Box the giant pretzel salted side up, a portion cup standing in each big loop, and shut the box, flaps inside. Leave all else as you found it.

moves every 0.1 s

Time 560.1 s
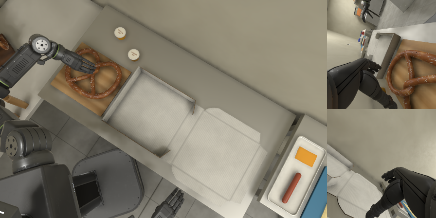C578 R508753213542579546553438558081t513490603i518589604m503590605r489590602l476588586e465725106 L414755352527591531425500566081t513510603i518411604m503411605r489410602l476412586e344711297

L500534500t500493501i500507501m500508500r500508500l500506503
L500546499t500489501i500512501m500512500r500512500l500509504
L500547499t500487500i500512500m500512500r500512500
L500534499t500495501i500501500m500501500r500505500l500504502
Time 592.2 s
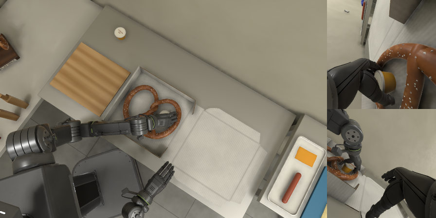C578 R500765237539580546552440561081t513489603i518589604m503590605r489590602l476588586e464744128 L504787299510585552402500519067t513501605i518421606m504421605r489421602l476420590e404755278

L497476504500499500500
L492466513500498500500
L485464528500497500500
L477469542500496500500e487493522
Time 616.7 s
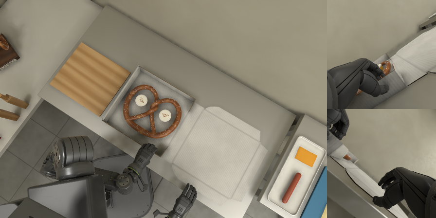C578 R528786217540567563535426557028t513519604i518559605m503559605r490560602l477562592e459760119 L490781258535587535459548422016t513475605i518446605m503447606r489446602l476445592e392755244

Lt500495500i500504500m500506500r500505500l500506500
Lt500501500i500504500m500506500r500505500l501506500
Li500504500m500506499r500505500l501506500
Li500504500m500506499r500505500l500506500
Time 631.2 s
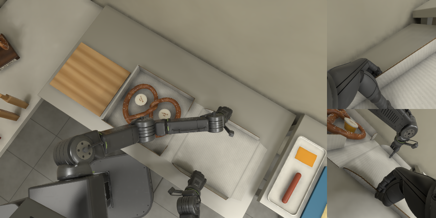C578 R535784230501600501553499585000t512528603i517537603m503539603r492538600l476541592e520720137 L578790297517597482445494417042t506515601i519460603m504462602r490462599l480459589e481747279

Rm501496499r500495497
Rm500495498r499498498
R501501504m500495497r499497498
Rm500496497r500495497
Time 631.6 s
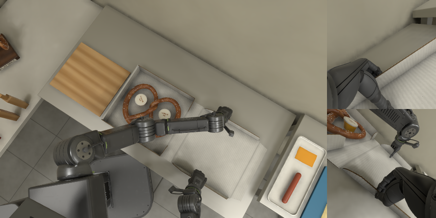C578 R536783231500600500554500584000t512528603i517537603m503539604r490538600l476541592e521719139 L578790297517597482445494417042t506515601i519460603m504462602r490462598l480459589e481747279

Rt506538477i498484489m501498498r501496497
R501501505501500500500t502520492i499492495m501499499r501498499
R502499507502500499500t500499500i500501500m500500501r501500500
R503499509503500498500m500501500r500501500l500501500 Lm500499501r501502499
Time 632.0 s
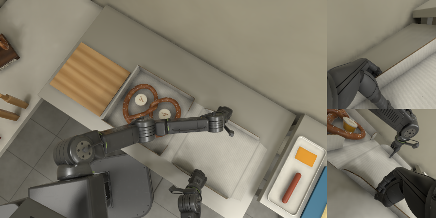C578 R536783232500600501554499584002t511523604i517537602m503539604r491538600l476541592e521719139 L578790297517597482445494417042t506515601i519460603m504462602r490462598l480459589e481747279

R504499510503500498500t500500499i500503500m499502500r500503500l500502500
R505499510t501504499i500503501m499503500r500504500l500503500 Lr500501500
R506499511502500499500t501506498i500504500m499504500r500504501l499504500
R506500512502500499500t502505499i500513502m499513501r499512502l499513500
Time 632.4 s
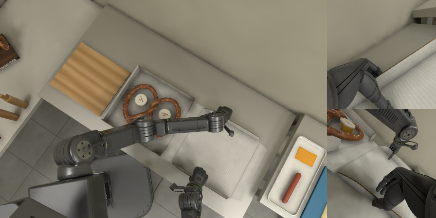C578 R538783235502600503554497584018t511511604i517541603m502543604r490543600l476545592e521720141 L578790297517597482445494417042t506515601i519460603m504462602r491462598l480459589e481747279

R507501512502500499500t502502499i500519502m500519501r499515502l500519500
R507502512503499498500t502501500i500521502r499517501l500518501
R507503512t503504500m501513501r500511501l500512500
R507504513503500498500m501507501r500510500l501507500
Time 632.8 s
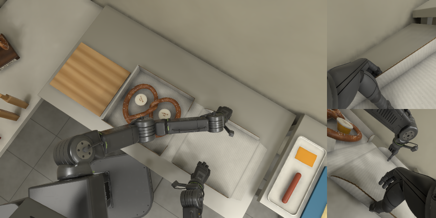C578 R540783238503600505553494585048t512502604i517564605m502563605r489561602l476565592e521721143 L577790297517597482445494417042t506515601i519460603m504462602r491462598l480459589e481747279

R507506513t502510499i500503500r500506500 Lr500502499
R507507513503500498500t502512499r500504500
R506508513503500498500t502514500
R505510511504500498500t502514500
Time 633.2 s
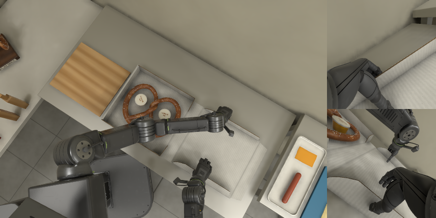C578 R542785241504600507553492584049t513504604i517566605m503565606r489566602l477568592e520722146 L578790297517597482445494417042t506515601i519460603m504462601r490462598l480459589e481747279

R504512509504500498500t502515500
R503512507t502516500
R503512505503500498500 Lm500498502
R502510504t503517499
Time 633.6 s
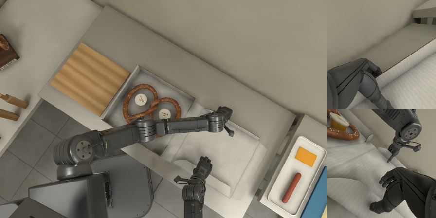C578 R543787243505599509553490584048t512505604i517566605m503565606r489566602l477568592e520724148 L577790297517597482445494417042t506515601i519460603m504462602r490462598l480459589e481747279

Rt503518499
hold
Rt502519499 Lr501502499
Rt503520499
hold
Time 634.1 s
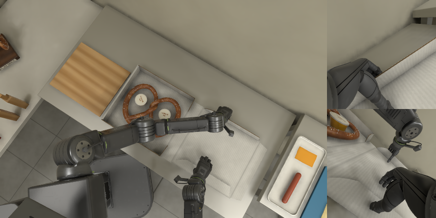C578 R543788243505599509553489584047t512505604i517566605m503565606r489566602l477568592e519725148 L577790297517597482445494417042t506515601i519460603m504462602r491462598l480459589e481747279

R500504502t501513500i500497501m500496500r500497500l500498500
R499501499501500499500i500491501m500490500r500491500l500493500
R497498497500500500500t500513500i500488500m500489500r500489500l500490500
R495493493499500500500t500513500i500493500m500494500r500495500l500491499
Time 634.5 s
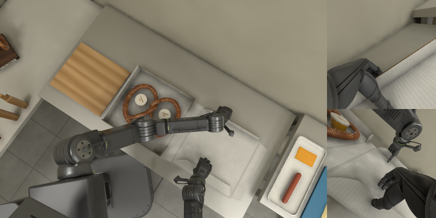C578 R542787243505600508553490584029t512514605i517556606m503555606r489557602l477559592e519724148 L578791297517597482445494417042t506515601i519460603m504462601r491463598l480459589e481747279

R494490490498500501500t500512500i500496500m500497500r500496500l500496499
R492490488498500501500t501514497i500492498m501495498l500498500 Lr500501500
R491491486497500502500t503529489i500484494m501491496e503490490
R490494485497500502500t504536483i499481492m501490496e503490489
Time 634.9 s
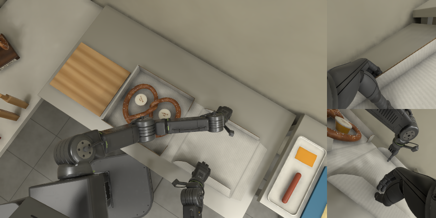C578 R540784238503600505553494584000t514534601i517544602m504548603r489554602l477556592e520722144 L578790297517597482445494417042t506515601i519460603m504462601r491463598l480459589e481747279

R490496484497500502500t503522490i499488495m500492498r500490500l500490500
R488500481499500501500t498484506i501511503m499507503r500499500l500499500 L498503498
R488502480500500500500i502511503m499509503r500502500l501502500 Lm500499501r500499500
R491503485t499484505i501509502m499510503
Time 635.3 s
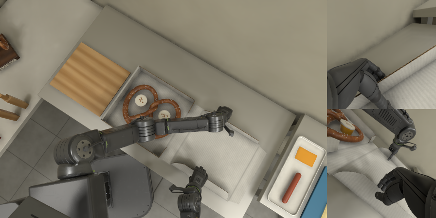C578 R536783233503600504553495584014t512527604i518554605m503554605r489553602l477555592e520720139 L577791297517597482445494417041t506515601i519460603m504463601r491463598l480459589e481747279

Rt500494501i501503501m500505502
R498501497501500500500i501500500m500501500 Lr500500501
Rt500501500i500499500m500498499
Rt500502500i499498499
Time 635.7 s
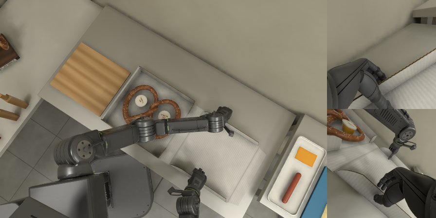C578 R535783231503600505553495584019t512523604i518555605m503555605r489554602l477556592e519721137 L577791297517597482445494417041t506515601i519460603m504463601r491464598l480459589e481747279

Rt501501501i499498500r500499500l500499500 Lr500499501
R497500497500501500500t501500500i500495500m500495500r500494500l500494500 L498493499
R493500492500502500500 L498478499
R492500490500503500500i500494500m500495500r500494500l500494500 L500465497500501500500
Ri500494500m500495500r500494500l500494500 L501460493501503501500
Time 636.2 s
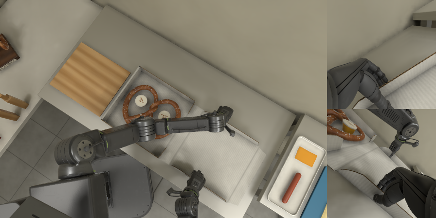C578 R534784230503600505555495583014t513523604i518549606m503550605r489548603l477550592e519722135 L577785296517597482445494417042t506515601i519460603m504462602r491463599l480459589e481747280

R496499496i500494500m500495500r500494500l500494500 L504467485501508502500
Ri500494500m500495500 L508478477502514504500
Rt500502500i500498500m501499500 L511487470502518505500
Rt501516496i499492496m501497498 L512490466502520505500e516485496
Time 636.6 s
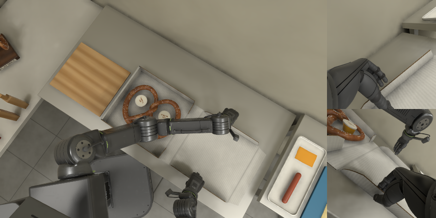C578 R533784229503600505556495583007t513524604i518543606m503544605r489542603l477544592e518722134 L580777290510598482435493425042t506515601i519460603m504462602r491463599l480459589e484744279

R498498500499500498500t500503500i500499500m500497500 L510489466501520504500e513485501
R497494500498500496500t500501500i500499500m500499500r500499500 L508486467500520501500e510488503
R496490501498500495500t501518493i499489495m500497498r500496500l500496500 L506485468498521499500
R496488502498500494500t504534482i498479489m501492495 L505485469498521498500
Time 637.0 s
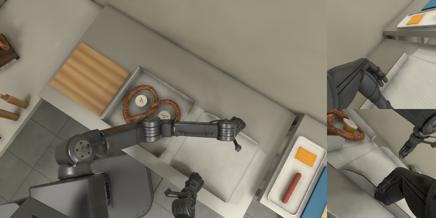C578 R533782229506600503556494583000t513529604i518540605m504542604r489541603l477543592e518722134 L583773278503598481419491442042t506515601i519460603m504462602r491463599l480459589e487740279

R495487503498499493500t507541472i496474483m501490493r502492496 L505484469498521497500
R495487503497499493500i496475484m500491495r503491495l501497498 L505483469499520497500e507493499
R494488503497500493500t507541472i496474483m500491495 L505482469499520497500e507490503
R494488503497500494500r501494496l501498499 L504481470499520497500e508488504
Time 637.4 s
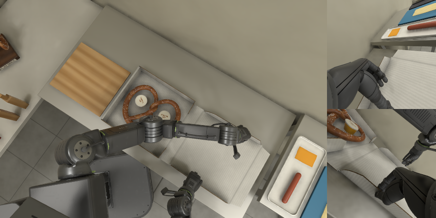C578 R532778230514599500554492584000t513530603i518539604m505540603r491540602l477540592e519721136 L585767268501598479407493463042t506515601i519460603m504462602r491463599l480459589e489739279

R494489503498500494500 L504479470500521496500
R494488503498500494500i496475483r499495497 L503478470500521496500
R493489503498500493500 L503476470501520495500
R493488503497500493500 L502475470501520495500
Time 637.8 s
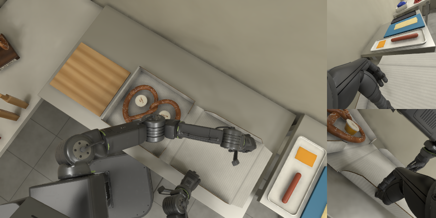C578 R531775230520598498553491584000t513530603i518539604m505540603r489540602l477540592e520720138 L586761259501598479401497484042t506515601i519460603m504462602r491463599l480459589e491735279

R493489503497501493500 L501474471502520495500e510486502
R493488504497501494500r502494497 L501472471502520495500e510483504
R493489504498500494500 L500472472503520494500
R493489504498500494500 L499470472503520494500
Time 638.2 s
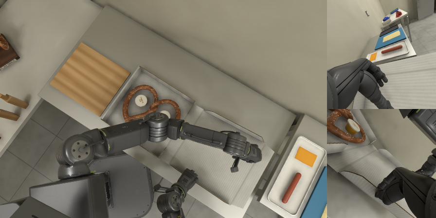C578 R529771232528596494552490585000t513530603i518539604m505540603r489540602l477540592e521719141 L587752248502598482401504510042t506515601i519460603m504462602r491463599l480459589e494731280

R492489504498500494500 L498469473504519494500e509484499
R492489504498500493500 L497468473504519494500e510480501
R492489504498500493500 L496467474505519493500e510480501
R492489504497500493500 L495466475505519493500
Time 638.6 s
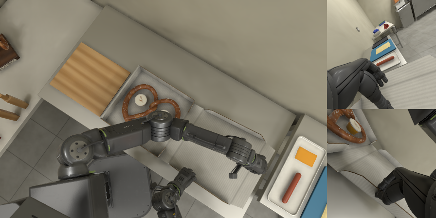C578 R527768233536593491551488585000t513530603i518539604m505540603r489540602l477540592e521719145 L587741239506599486406510533042t506515601i519460603m504462602r491463599l480459589e498725280

R491490505497500494500e506488516 L494465475505519493500e510480499
R491490505497500494500e509477520 L493464475506518493500e510477501
R493492504498500495500e508476518 L494470481505514494500e508480501
Re505484511 L495482489
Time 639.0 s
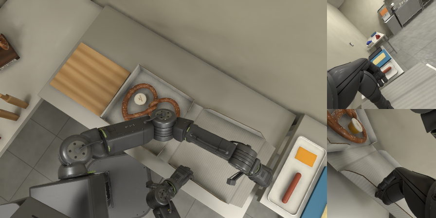C578 R525765234542590489550488586000t513530603i518539604m505540603r489540602l477540592e524713151 L586730231512599491416514552042t506515601i519460603m504462602r491463599l480459589e501718280

L497492495501504498500
hold
hold
hold
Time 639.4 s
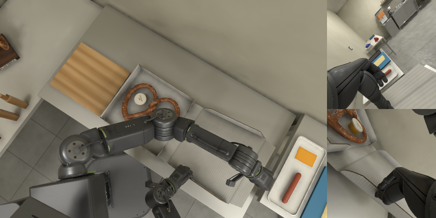C578 R525764234543589488550488586000t513530603i518539604m505540603r489540602l477540592e524711152 L585728230513599492418515555042t506515601i519460603m504462602r491463599l480459589e501717280

L507510495501500502500e505491494
Rt508541472l502498499 L515521490503500505500e511482486
R498498500 L521529487504500506500e515478477
L523532486504500507500e515481466
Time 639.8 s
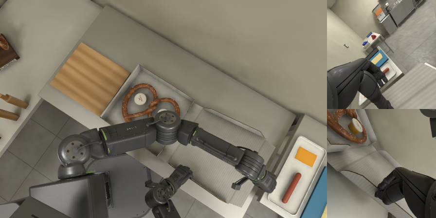C578 R524764234543589488550488586000t514530603i518539604m505540603r489540602l477540592e524711152 L589734227508599494418510556042t506515601i519460603m504462602r491463599l480459589e504713277

L521533487504500506500e513486460
L518533488504500505500e511487457
L512532491503500503500
L506530495502500502500
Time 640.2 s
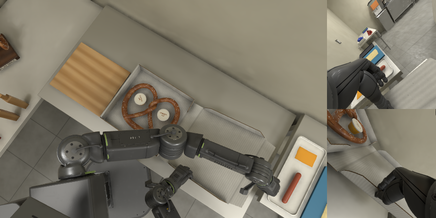C578 R524764234543589488550488586000t514530603i518539604m505540603r489540602l477540592e524711152 L597746223501600499417502556042t506515601i519460603m504462602r491463599l480459589e507709264

L495525503501500500500
L484519510499500498500
L478509514497500495500t500498501
L477501515496500493500t501495502
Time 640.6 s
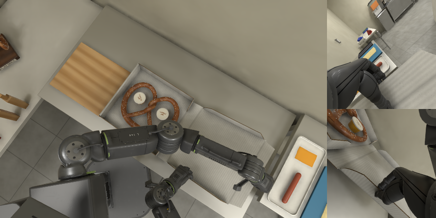C578 R524764234543590488550488586000t514530603i518539605m505540604r489540602l478540592e524711152 L593752226504600497417505556041t506515601i519460603m504462602r491463599l480459589e505715269

L483497510t501493502
L489498505498500497500
Ri496474482r502493496l500499500 Lt502498501l501505499
Ll502506498
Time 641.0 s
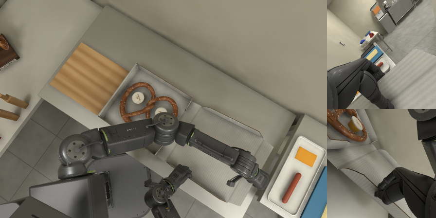C578 R524764235543590488549488586000t515530603i518539605m505540604r490540602l478540592e524712152 L590751228508600495418509556037t506510602i519459604m504462602r491461600l478454591e502719276

Lt502497500
Rt506540472r500494496l499498499 Lt502496500r500503498l503506497
L498502500501499503500t502494501i499502499
L499503500504499507500
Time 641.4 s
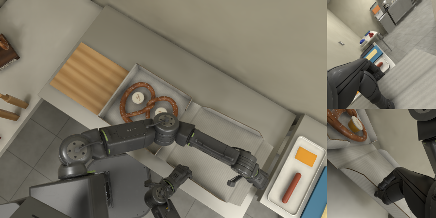C578 R524764235543590488549488586000t515530603i518539604m505540604r489540602l477540592e524712152 L590752228506600496418508557034t508507603i519459604m504462602r491461599l479454591e502719276

L498504500506499510500
L496505501506499510500
L493506503505499508500t497513495
L491506505t497513496
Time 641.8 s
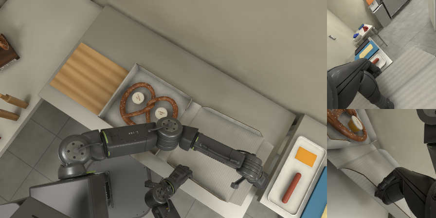C578 R524764235543590488549488586000t514530603i518539605m505540604r489540602l477540592e524711152 L589753229496600503418495556038t507512601i518461603m504462602r491463598l480457589e504715272

L490505505t497507498
L493503503501499501500t498500500
Lt499499500
Lt501496501
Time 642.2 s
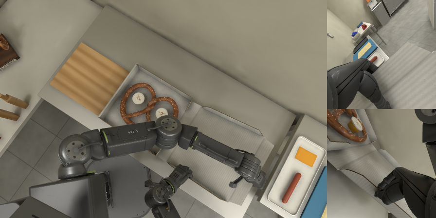C578 R524764235543589488549488586000t514530603i518539604m505540604r489540601l477540592e524711152 L587755230494600504417493556042t504516600i518461603m504462602r491464598l481458589e504716273

Lt502494502
hold
Lt501496502
Lt500498501
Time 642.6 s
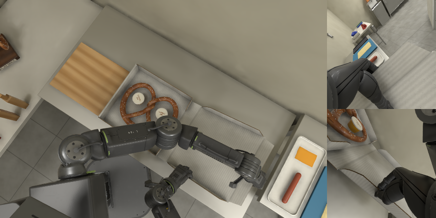C578 R524764235543589488549488586000t514530603i518539604m505540604r489540601l477540592e524711152 L587755230494600504417492556040t505513601i518460603m504462602r491464598l481458589e504716273

R501499500t502526488i498484492m500495497r501496498l500499500
R502499501t500503500i500498500m500499500r500499500l500499500e501495503
R503499503t500499500i500501500m500501500r500501500l500501500e503489505
R505498505t500500499i500502500m500502500r500502500l499502500e503488507 L498499500
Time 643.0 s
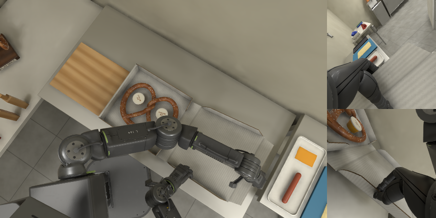C578 R525764236543589488550487586001t515526605i518539604m505540604r488540602l478540592e525710153 L587755230494600504417492556040t504513601i518461603m504462602r491464598l481459589e504716273

R505498507t499500499i500503500m500503500r500503500l499504500e502490509
R504499507t499500499i501507502m500503500r500504500l499504500e501494507
R501493507t499496499i501515501m500509501r500510500l500510500e501494506
R494482506t498497500i500514501m499510501l500512500e502487508
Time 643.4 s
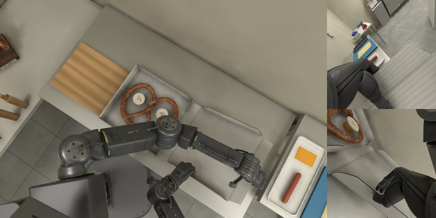C578 R526764238543589488550487586009t514523604i518544606m505545604r488545601l477545592e525707156 L587755230494600504417493556039t504513601i518461603m504462602r491464598l481459589e504716273

R485474498502499500500i500512500m499508501r501509501l500509500e504478502
R476476484504496501500i500504500m499504501l500506500e505472489
R470482468507493502500t499503501e504467475 L496493502498500497500
R467488456509491503500t500504500e502470461 L491481505494500491500
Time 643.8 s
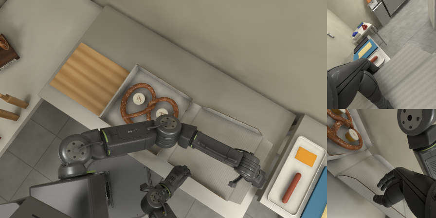C578 R519756233543590495545483587018t512522605i518554606m504553605r489554602l477556592e527699153 L587754230496600503417495556039t505513601i518461603m504462602r491464598l481459589e503716274

R471490457510489504500e499478450 L485470510491499485500
R483488470512487505500e494490442 L480463513489499482500
R494485483514486506500e489498438 L477460515488499482500
R502484491515485506500e486497441 L474459517488500483500
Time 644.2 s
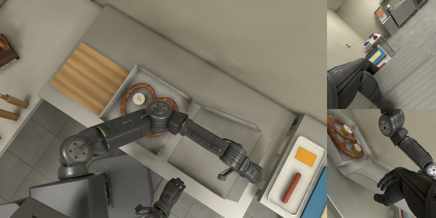C578 R513752224537592515534472590016t513525604i518553606m504553605r489554602l477556592e525694136 L581742234515598491418518554040t505513601i518461603m504462602r491464598l481459589e496721288

R505483493515484505500e483497443 L472459518488500483500
R505483494515484505500e481498450 L469459520489500484500
R506482494515484505500 L467459521489500484500
R506482494516485505500 L465460523489500484500
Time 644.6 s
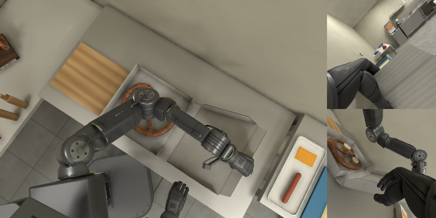C578 R515746222527589537519458589016t513525604i518553606m504553605r489554602l477556592e519693118 L572728240533592479423539551040t505513601i518461603m504462602r491464598l481459589e486724301

R506482494516485505500 L464462524489500484500
R506483494516484505500 L462465524489500484500
R506483495515484505500 L461467525489500484500
R507484496515484505500 L459469526489500484500
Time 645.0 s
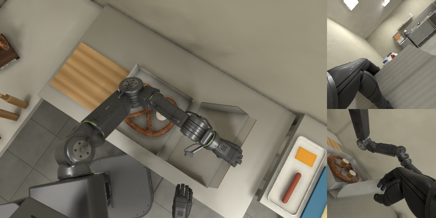C578 R517740221515583554508444583016t513525604i518553606m504553605r489554602l477556592e512696107 L562717247547583469431556545040t505514601i518461603m504462602r491464598l481459589e472726312

R508485501514486505500 L458471527489500484500
R511488511513487504500 L457474528489500484500
R514492525511490503500 L456477529490500484500
R518496539508492503500 L456479530490500484500
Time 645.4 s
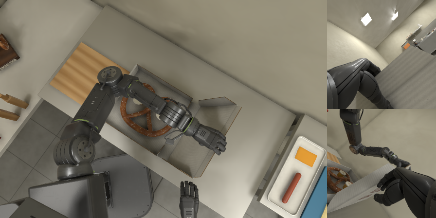C578 R521736226501573568498432573016t513525604i518553606m504553605r489554602l477556592e511703107 L546707257562567459444575536040t505514601i518461603m504462602r491464598l481459589e453724322

R521498549506494502500 L462483525491501486500
R522499553505495502500 L475489515
R521499553504497501500
R518499549503498501500
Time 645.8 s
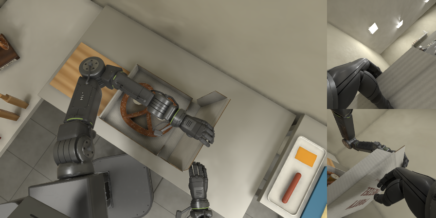C578 R529736244495569572495428569016t513525604i518553606m504553605r489554602l477556592e519708123 L539703262568558455452582532039t505513601i518461603m504462602r491464598l481459589e438716328

R515500545502499500500
R512499541
R508499533
R504498520
